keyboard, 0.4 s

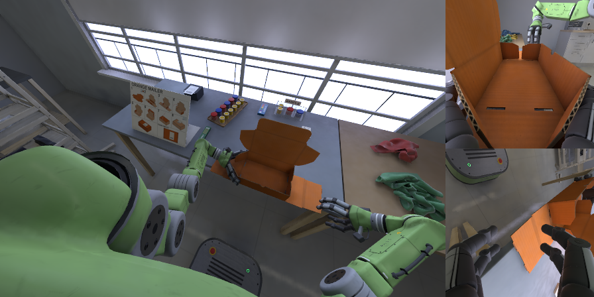R 441 671 177, -52 76 40, -52 -65 56, 73, tips 18 -45 147, 18 45 147, -18 45 146, -18 -45 147. L 118 680 403, 90 23 -38, -39 0 -92, 126, tips 18 94 133, 18 -95 133, -18 -92 135, -18 93 134. Base. Camera 1491, 0 79 62, 100 0 0

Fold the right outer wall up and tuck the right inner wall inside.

R> d3 f8 s9 i1 q1 L> a1 index 0 -1 0
